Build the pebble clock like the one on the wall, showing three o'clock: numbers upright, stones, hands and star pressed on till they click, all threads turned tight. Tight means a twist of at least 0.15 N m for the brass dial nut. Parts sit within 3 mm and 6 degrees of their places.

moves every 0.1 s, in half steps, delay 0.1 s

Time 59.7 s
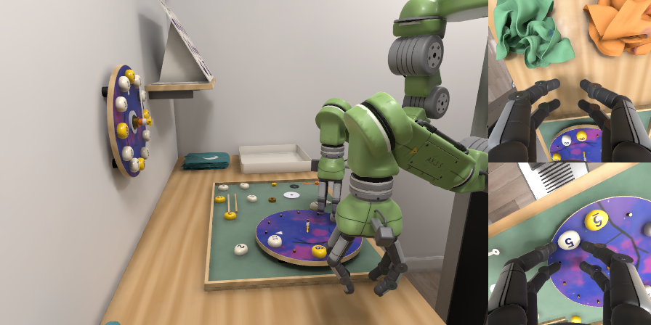C517 R556598458500600500467500406045t518469647i518530647m482528647r482471647e617562497 L546587364500600500401500512029t519523647i518477646m482477646r482522646e612549395

R440500574503562505500
R429504584505572505500
R426506587506578507500
R426506587507578507500
R427506584509578504500
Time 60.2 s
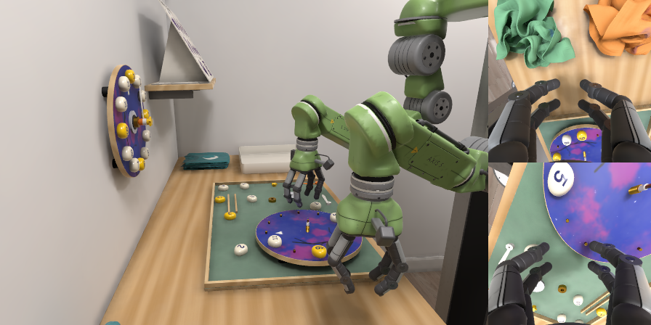C517 R537598480497600505416500446060t518462647i518538647m482538647r482462647e606565498 L546587364500600500401500512029t519523647i518477646m482477646r482522646e612549395

R429506582509578502500
R429508580509578502500
R429510580509578502500
R428510576509576502500
R431510571508574500500
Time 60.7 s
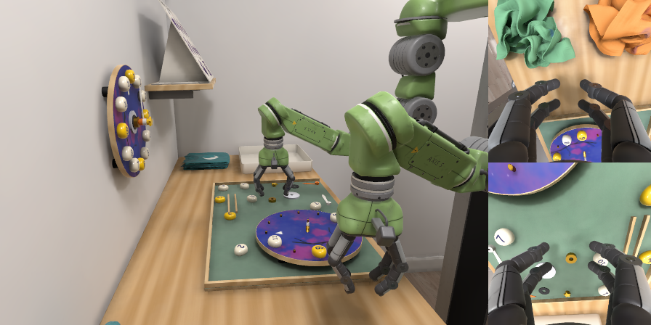C517 R519600500503599512401501511061t518462647i518538647m482538647r482462647e590564500 L546586364500600500401500512029t519523647i518477646m482477646r482522646e612549395

R446508556506560501500
R463508540504542501500
R482508522502522502500
R495508505
R502504500
